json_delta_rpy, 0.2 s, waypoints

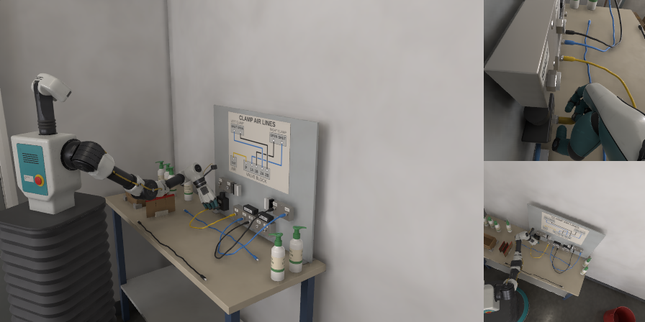R 592 -439 65, 48 -17 -86, -70 -67 -26, 14, tips 18 26 106, 17 67 108, 7 44 74, -10 41 65, -21 39 59. Base. Camera -1092 -1308 809, 89 38 -26, 40 -92 0

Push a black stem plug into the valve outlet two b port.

{"arm": {"position": {"x": -9.9, "y": 3.5, "z": 17.9}, "rotation": {"roll": 0.0, "pitch": 0.1, "yaw": 0.0}, "thumb": {"thumb_x": -0.1, "thumb_y": 0.0, "thumb_z": -0.1}, "index": {"index_x": 0.4, "index_y": 0.0, "index_z": -0.3}, "middle": {"middle_x": 0.0, "middle_y": 0.0, "middle_z": 0.2}, "ring": {"ring_x": 0.0, "ring_y": -1.1, "ring_z": 0.6}, "little": {"little_x": 0.6, "little_y": 0.2, "little_z": -0.2}}, "base": {"forward": 0.2, "left": -0.1, "turn_left": 0.0}}
